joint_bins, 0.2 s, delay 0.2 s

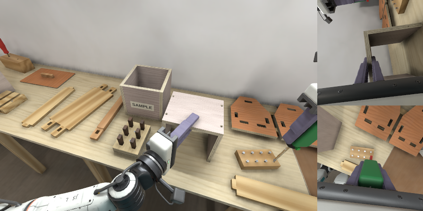R joints 130 74 -124 113 101 -90 35, 391 -377 156, 1 0 -100, 0 -100 0, 42. L joints 30 25 -73 121 -37 -42 -20, 455 -103 156, 76 -65 0, 0 0 -100, 12. Torso joints 374. Base. Head 0 43. Camera 151 1 499, 73 0 -68, 0 -100 0

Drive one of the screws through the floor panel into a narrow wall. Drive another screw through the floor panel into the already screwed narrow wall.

133 125 135 125 135 118 129 63 128 128 128 128 128 128 128 0 128 128 128 128 128 128
